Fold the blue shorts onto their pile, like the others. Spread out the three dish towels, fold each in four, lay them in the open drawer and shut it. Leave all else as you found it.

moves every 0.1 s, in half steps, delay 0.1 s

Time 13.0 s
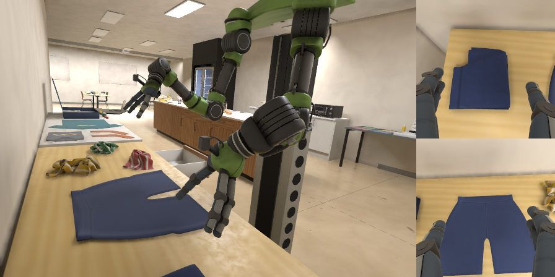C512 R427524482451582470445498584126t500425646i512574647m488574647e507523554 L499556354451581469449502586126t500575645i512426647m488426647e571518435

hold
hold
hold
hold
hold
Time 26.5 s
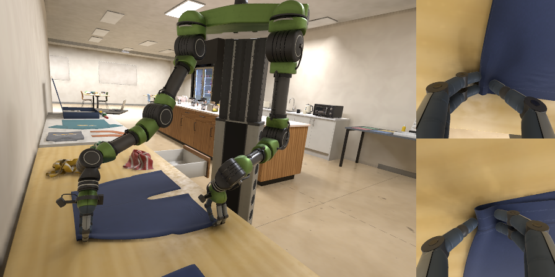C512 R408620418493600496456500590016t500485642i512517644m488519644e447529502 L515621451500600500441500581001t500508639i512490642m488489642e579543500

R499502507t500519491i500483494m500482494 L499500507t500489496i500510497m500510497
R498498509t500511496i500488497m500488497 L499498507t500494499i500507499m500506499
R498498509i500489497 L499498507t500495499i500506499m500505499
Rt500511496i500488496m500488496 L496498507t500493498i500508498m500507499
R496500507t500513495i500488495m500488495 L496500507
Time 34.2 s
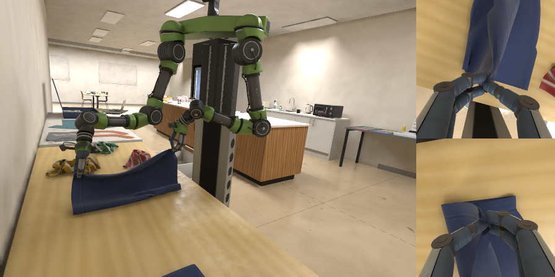C512 R371595478485599491450500586000t500495640i512508644m488509644e424537566 L462574533477596485429494570000t500505640i512492644m488493643e570540547

R500500503499500499500 L496504510499500499500
R497504506497498497500 L490512520497502497500
R493508513496496496500 L480522536497502494500
R489512517494496495500 L474528546495502493500
R490514520494494495500 L468534555494502492500
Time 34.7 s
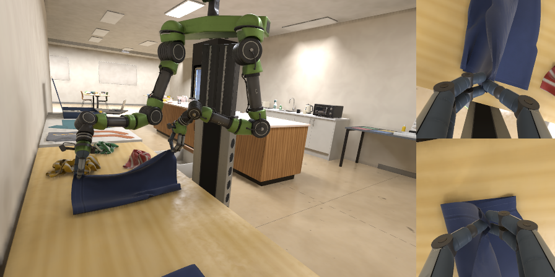C512 R370596479487599490449502586000t500495640i512508644m488509644e424537566 L460576536479596484429496570000t500505640i512492644m488493643e569540546

R490516520494494495500 L466536558494504492500
R490516520494494495500 L466538558495504490500
R488516519493494493500 L467536559495504490500
R488516519493494493500 L467536559494504489500
R487514520493494493500 L467536559493504490500
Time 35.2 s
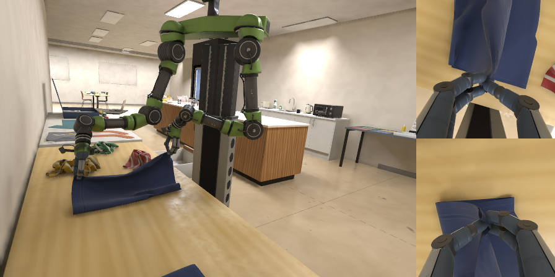C512 R368600483492599485446508584000t500495640i512508644m488509644e423538568 L454584547485597481430503572000t500505640i512492644m488493643e561542541

R490514520494496495500 L467538559494504492500
R490516520494496495500 L469540558495504490500
R491520519494498495500 L470546554498504490500
R489524517494498495500 L471550549500504489500
R489526517495498493500 L474554546500504489500
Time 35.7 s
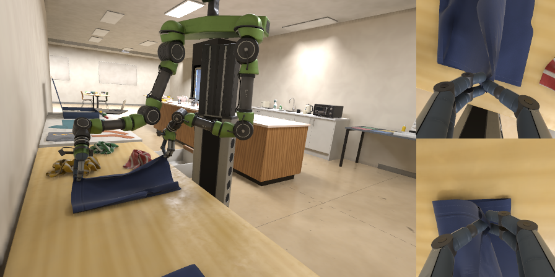C512 R365603486496598480444514581000t500495640i512508644m488509644e421537569 L447592558491597477433511573000t500505640i512492644m488493643e550543540

R489526517 L475554545501506487500
R489526517497500494500 L475554545501506487500
R491526516497500494500 L475554545501506487500
R491526516495500493500 L475556545499506486500
R491528516495498493500 L475556545499506486500
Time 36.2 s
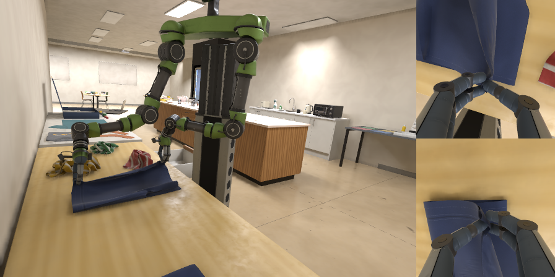C512 R363609490501597478444519581000t500495640i512508644m488509644e417536569 L442604567500597477437518576000t500505640i512492644m488493643e536543543

R491530516494498492500 L476556543498508485500
R491530516494498492500 L478556542498510485500
R492526514495500493500 L480550536499510486500
R495520512496500496500 L484540529500508489500
R498510509 L491524519
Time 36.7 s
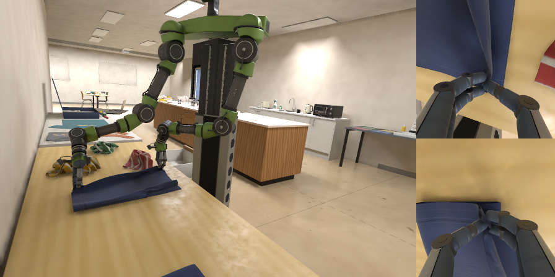C512 R361615492506597475444524579000t500495640i512508644m488509644e414535568 L437614574508597475443525579000t500505640i512492644m488493643e525542547

R500504506
hold
hold
hold
hold
hold
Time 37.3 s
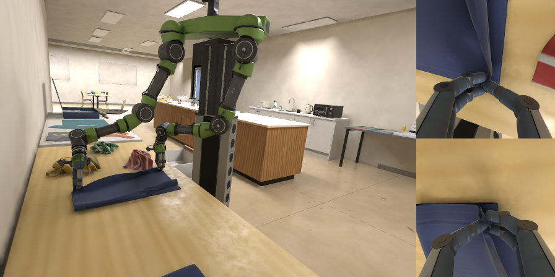C512 R361616493506596474444525579000t500495640i512508644m488509644e413535569 L436616576510596475445526579000t500505640i512492644m488493643e521541549

hold
R503498500
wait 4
R500498503494500495500 L503500503496500496500
R499500504487500491500 L500502506488500492500
R498502509478498485500 L499502507478500485500
R496502510471498481500 L498502511471500481500
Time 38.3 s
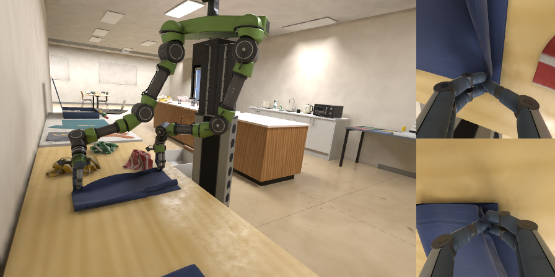C512 R361616493509595470445530578000t500495640i512508644m488509644e411534569 L436616576512595472446530578000t500505640i512492644m488493643e518540550

R493500510468498482500 L498500511469500480500
R496498510472500483500t500515493i500485494m500486494 L498500511472500483500t500486493i500513494m500512495
R497496506481500488500t500512495i500488495m500489495 L499498507481500488500t500489495i500511496m500510496
R502496504t500510496i500489496m500490496 Lt500491496i500509496m500508497
R501494501t500505498i500493497m500493497 L503496503t500496498i500506498m500504498
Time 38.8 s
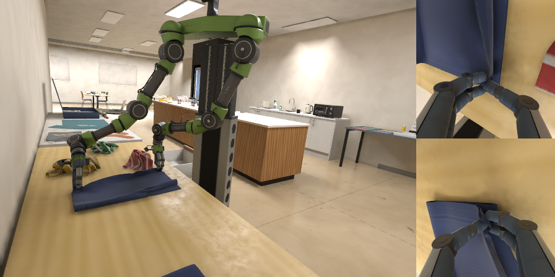C512 R360617494519587454449549571000t500495641i512508645m488509645e404530568 L436617577522587456450549571000t500505641i512492644m488494644e509536556

Rt500495502i500502500m500502500 L503496503t500506502i500497501m500496501
R502494504t500487504i500509501m500508501 Lt500513504i500491502m500489502
Rt500487504m500507501 L500494503t500513504i500490502m500490502
R502494504t500487503i500511502m500510502 L500496503t500512503i500489502m500489502
Rt500494501i500506501m500506501 L500494503t500506501i500494501m500494501
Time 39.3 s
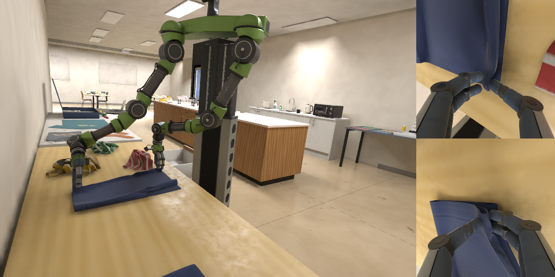C512 R359616495520586453449550570013t500485644i512515646m488515646e403530569 L436616577522587455450550571012t500515644i512486646m488485646e508535557

R502494504t500494500i500506500m500507500 Lt500507500i500493500m500493500
R502494504m500504500 L500494503t500504500i500496500m500496500
R496492510503500503500t500496500i500504500m500504500 L496494510503500503500t500505500i500495500m500495500
R491492519507500507500t500497500i500504500m500503500 L491492519507500507500
R483490530515500511500 L484490529515500511500
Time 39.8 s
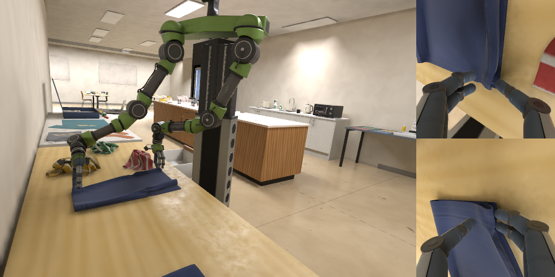C512 R359615495520586454449549570031t500475645i512523646m488524647e404531569 L435615578522587455450549571031t500525645i512477647m488477646e508535557

R478486539518502513500t500497500i500503500m500503500 L480488533519500512500t500503500i500497500m500497500
R483476536521502516500 L481476526521500516500
R491462527519502518500t500496500i500504500m500504500 L485464513519502518500t500504500i500496500m500496500
R504452517518502519500 L492456500516502518500
R510446509515502519500 L497464494512502514500
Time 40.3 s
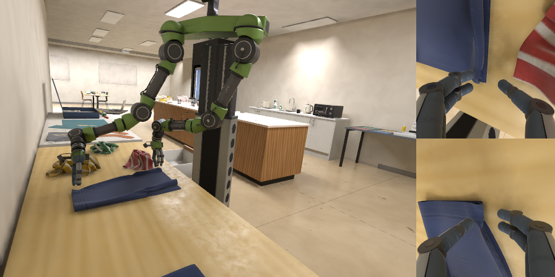C512 R355613502512592464446537576039t500471645i512527647m488528647e410535573 L431612583515593465447537576040t500529645i512472647m488472647e510536556

R510458507511502515500 L501478496
hold
hold
R501496501
hold
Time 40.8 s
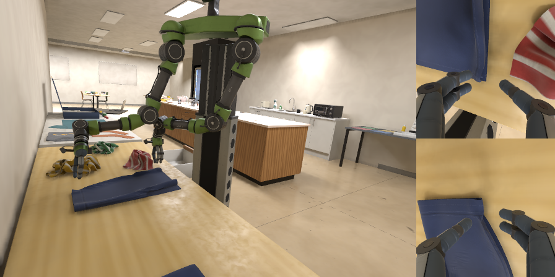C512 R356606503503595470444526579043t500469645i512530647m488530647e418538576 L430608583509595470445530578043t500531645i512470647m488470647e514538553

hold
hold
hold
hold
R504498501 L504498501
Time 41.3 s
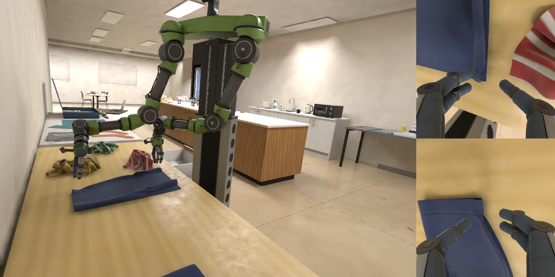C512 R356606503503595470444526579043t500469645i512530647m488530647e418538576 L430608583509595470445530578043t500531645i512470647m488470647e514538553

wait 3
R503496500 L503498500
R503488500e499490499 L503490500e500490500
R503472500e499474499 L503474500e500474500
R503452500e499456499 L503454500e500458500
R503498500e494480497 L503498500e496482502
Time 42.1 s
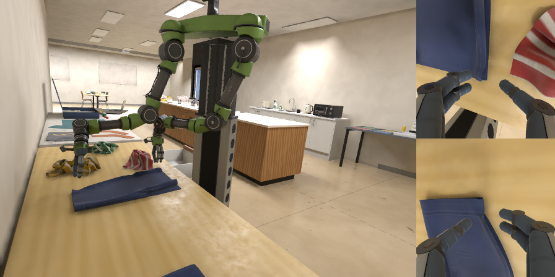C512 R356604503503595470444526579043t500469645i512530647m488530647e418537576 L431606583509595470445530578043t500531645i512470647m488470647e515537553

Re499514499 Le497514500
R503524503
hold
L501498501
hold
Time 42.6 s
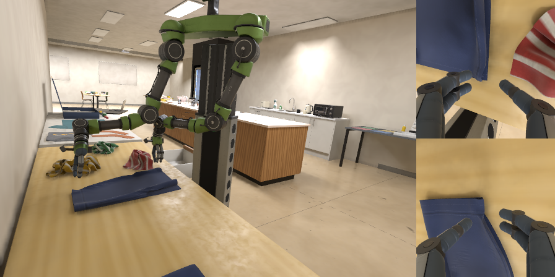C512 R356604503503595470444526579043t500469645i512530647m488530647e418537576 L431606582509595470445530578043t500531645i512470647m488470647e515537553

B501499494
B505496479
L501500501 B509493460
B512490446
B512489442
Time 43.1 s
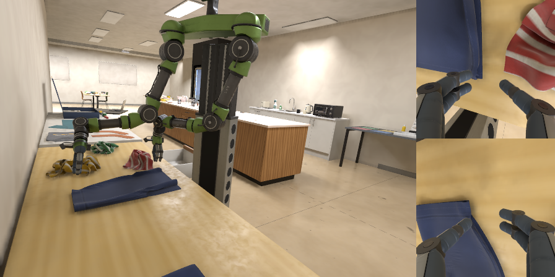C512 R346604516500595470452526584044t500469645i512530647m488530647e414537583 L428606588506595470453530583043t500531645i512470647m488470647e508537551

R500500500 B511490447
B509493460
B505496479
hold
hold
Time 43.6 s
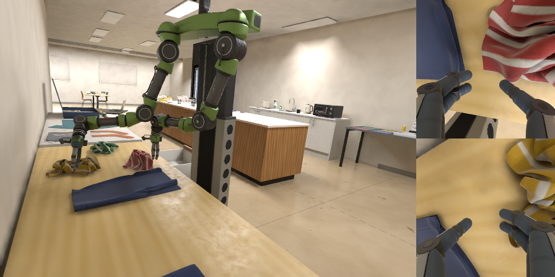C512 R334604534497595470462527589044t500469645i512530647m488530647e410537592 L423607596503595469463530588043t500531645i512470647m488470647e500537548

hold
hold
hold
hold
hold
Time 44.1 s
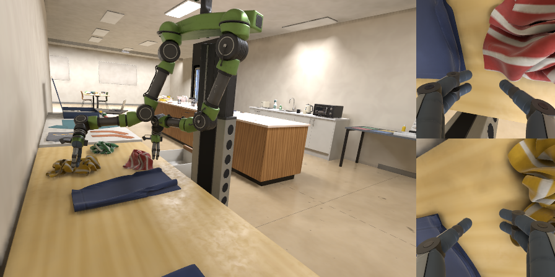C512 R334604533497595470462526589044t500469645i512530647m488530647e410537592 L424607595503595469463530588043t500531645i512470647m488470647e499537549

hold
hold
L513496482503502500500t500503500i500497500m500497500
L521494462504504501500
L537492430508506500500t500502500
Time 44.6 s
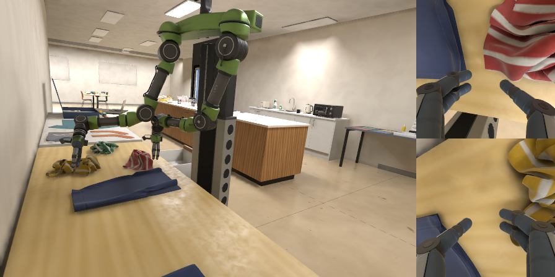C512 R334604533497595470462526589044t500469645i512530647m488530647e410537592 L424606594502595470464529589046t500532645i512469647m488469647e500538548

L548490409511508500500i500499500m500499500
L560488393514510499500
L562486388513512501500
L553490386511518502500
R501498501 L540494388507528501500t500501500i500499500m500499500
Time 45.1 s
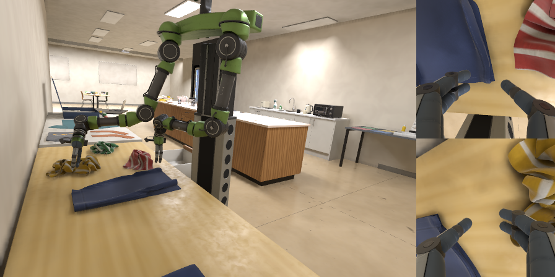C512 R334604533497595470462526589044t500469645i512530647m488530647e410537592 L433604576501597478469522593048t500533645i512468647m488468647e514542536

L529500388504536501500
L522502387501542501500
L519504387500544503500t500501500i500499500m500499500
L516504387500546503500t500501500i500498500m500498500
L516504387500546503500t500501500
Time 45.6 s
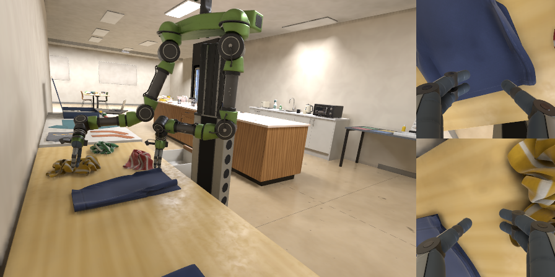C512 R334604533497595470462526589044t500469645i512530647m488530647e410537592 L438605552493598482496518598051t500535645i512467647m488467647e528543531

L516504387500546503500t500502500
L515504389500546503500
L516504387500546503500i500499500m500499500
L516506387500546503500
L515504389500546503500t500501500i500499500m500499500
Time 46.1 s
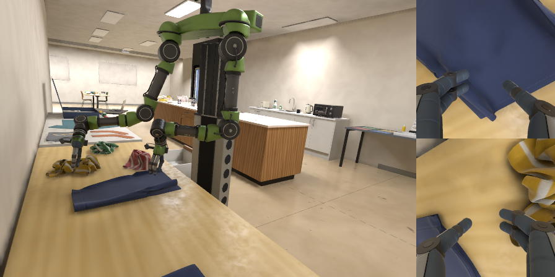C512 R334604533497595470462526589044t500469645i512530647m488530647e410537592 L440605532487598486523517596054t500536645i512465647m488465646e529543531

L513504403499540501500i500499500m500499500
L511502423499532501500
L508502453
hold
hold
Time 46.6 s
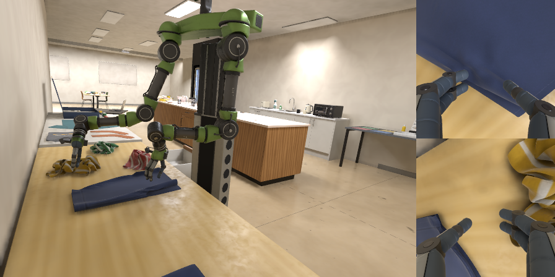C512 R334604533497595470462526589044t500469645i512530647m488530647e410537592 L442606515482598490544517588055t500537645i512465647m488465646e526543531

hold
L503498500
hold
R503496500
R503488500e499490499 L503490500e500490500
R503472500e499474499 L503474500e500474500
R501452501e499456499 L501454501e500458500
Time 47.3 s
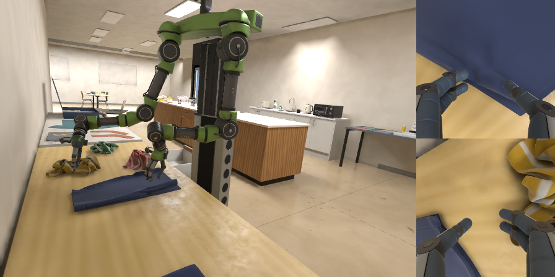C512 R334603533497595470462526589044t500469645i512530647m488530647e410536592 L442605515483598489545518588055t500537645i512465647m488465646e526542531

R501436501e500446500 L501436501e500446500
R501428501e500442500 L501430501e500442500
R503432500e500442500 L503432500e500442500
R503438500e499442499 L503440500e499442499
R503446500e499442499 L503446500e499442499
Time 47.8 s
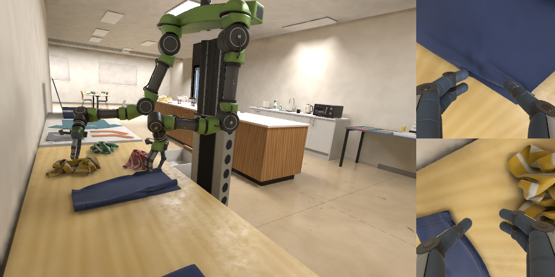C512 R334591533497595470462526589044t500469645i512530647m488530647e410525592 L442592515482598489545518588055t500537645i512465647m488465646e526531531

R503456500e496442499 L503458500e499444499
hold
hold
hold
L501496501
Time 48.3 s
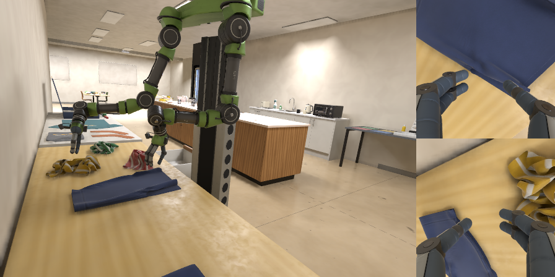C512 R334585533497595470462526589044t500469645i512530647m488530647e410518592 L442587515483598489545518588055t500537645i512465647m488465646e526524531

hold
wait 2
R511498502502494504500t500497500i500503500m500503500 L503500497500504500500
R520498502505488507500 L501502493499506501500
R536500503506478511500t500497500 L498504487497510500500
R545500501509470517500 L495506485497512500500
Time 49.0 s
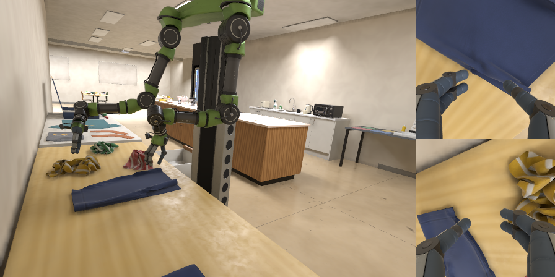C512 R335585534496596471458524588048t500467645i512532646m488532647e411518592 L442588514482598489546518587055t500537645i512465647m488465646e526524531

R554502503509464519500 L495508482497514500500
R557504503511462521500 L496508480497514500500
R558504502511462521500 L496508480496514499500
R557504503512462519500 L495508482496514499500
R558502502511462521500 L495508482496514499500
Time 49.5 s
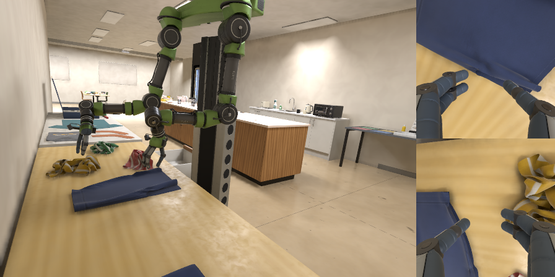C512 R345586534489597476436512576050t500466645i512533646m488532647e418521593 L440589511482598489554520582055t500537645i512465647m488465646e523524530

R557502503511462521500 L495508482496516499500
R560504503511460521500 L496510480496516499500
R558504505512460519500 L493508480496516502500
R557502503512460519500 L495508479496514502500
R557504503512462519500 L493508480496514502500
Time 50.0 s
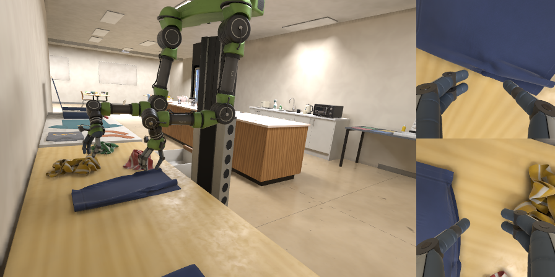C512 R356587534482596480418496557050t500466645i512533646m488532647e427523595 L439591507481597488563522575055t500537645i512465647m488465646e520524529

R557504503511462521500 L495508479496514499500
R558504505511462521500 L495510482496514499500
R558504505509462519500 L495508482496514499500
R558504505511462518500i500501500m500501500 L495508482497514500500
R560510509510460512500 L495510482499514499500
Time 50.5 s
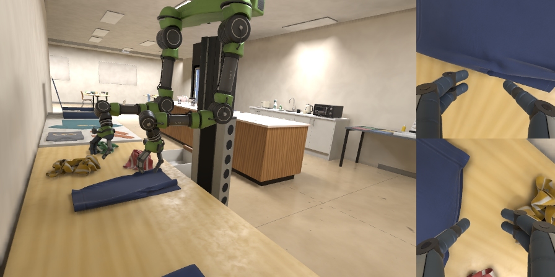C512 R368588535473594482407479531050t500466645i512533646m488533647e437524600 L437593503480597487570523567055t500537645i512465647m488465646e516523528

R561516513513458507500t500499500 L495514485500512497500
R562522516514458502500i500501500m500501500 L495516485500510494500
R563526517514458499500t500499500 L495516485500510494500
R563526517515458498500t500499500i500501500m500501500 L495514485501510493500
R563526517515458498500t500499500i500501500m500501500 L497514486501510493500
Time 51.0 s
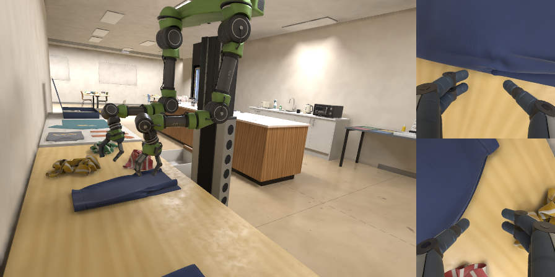C512 R380593537475595483403475501052t500465645i512534646m488534647e442524603 L436596499482598489576521562055t500537645i512465647m488465646e512523526

R565524518515458498500i500501500m500501500 L495514485503510494500
R565524518515458498500t500499500i500501500m500502500 L497516486501510496500
R565524518515458498500t500499500i500501500m500501500 L495516485501510496500
R565526518514458497500t500499500i500501500m500501500 L495516485500510494500
R565526518514458497500t500499500i500501500m500501500 L495516485501510493500
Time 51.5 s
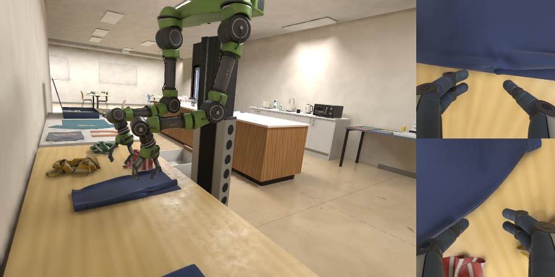C512 R391597540480597486406477474054t500464645i512535646m488535647e443524605 L435599497484598491580518557055t500537645i512465647m488465646e508522524

R562526519513458498500 L495514487501508493500
R554522515513464498500 L497512489501508496500
R543516512510470498500 L497510492501506496500
R529510507
R514504505503490500500
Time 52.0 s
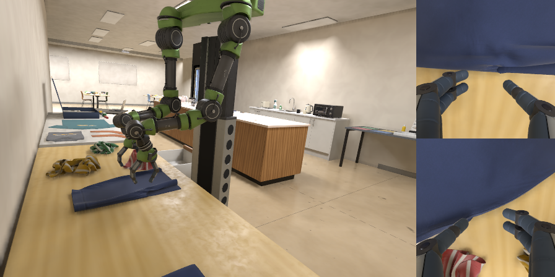C512 R402602543485598490416482449055t500464645i512535646m488535647e445523608 L434602494488599493584514553055t500537645i512465647m488465646e502520521

L501500499
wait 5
R501500501
L500498503
hold
R501500501
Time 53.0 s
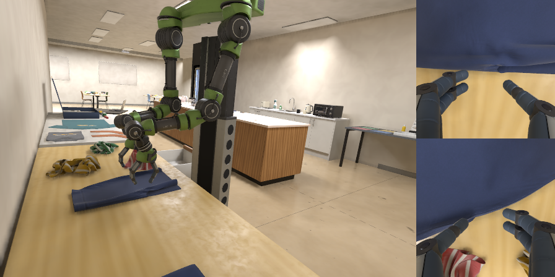C512 R402602544485598490417482448055t500464645i512535646m488535647e445523608 L434602494488599493584514552055t500537645i512465647m488465646e501520521

hold
hold
R501506499503500497500t500499500i500501500 L499506504501500499500
R501516499505500494500m500501500 L497516506503500497500t500501500i500499500m500499500
R501528496508500488500 L492530509505500491500
R503538494508500486500t500499500i500501500 L489540512508500488500
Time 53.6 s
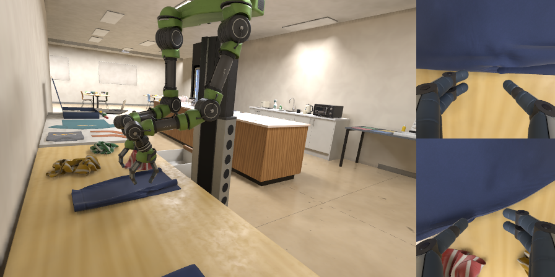C512 R402604544487599492416485447056t500463645i512536646m488536647e443524606 L433604494489599494584513553056t500537645i512464647m488464646e499519520

R503544494511500483500m500501500 L486546515509500487500i500499500m500499500
R503546494511500483500 L485546516509500487500
R504542496511500485500 L489542515508500488500
R503536497507500490500 L495536512505500491500
R503530500 L499528507
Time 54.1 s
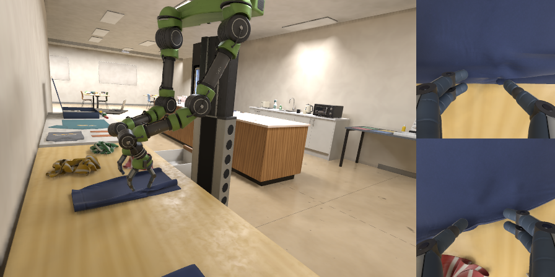C512 R403612542497600498415497447057t500462645i512536646m488536647e438524599 L431612497497600499585503553057t500538645i512464647m488464646e488515516

R503526500 L502524504
R503522503501500499500 L503520503
R501520501 L501520501
R500516500 L503518500
R500514500 L503514500
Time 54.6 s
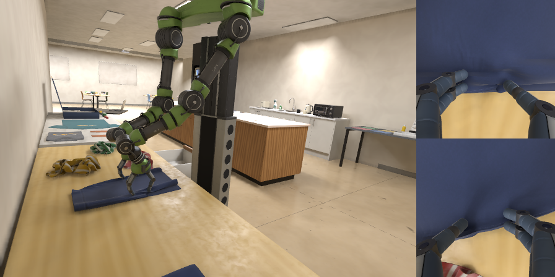C512 R403618542500600500415500447057t500462645i512536646m488537647e435523594 L430618498500600500585500553057t500538645i512464647m488463646e480510514

hold
hold
hold
hold
Ri500501500 Li500499500
